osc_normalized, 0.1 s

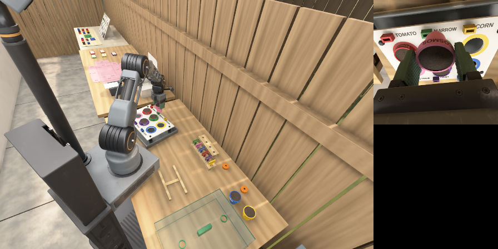R 521 216 951, 0 0 -100, -16 -99 0, 56. Base. Camera -200 -493 1691, 62 40 -67, 59 -80 6

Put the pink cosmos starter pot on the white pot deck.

[-0.119, 0.125, 0.007, 0.001, 0.001, -0.024, -0.08, 0.000, 0.000, 0.000]
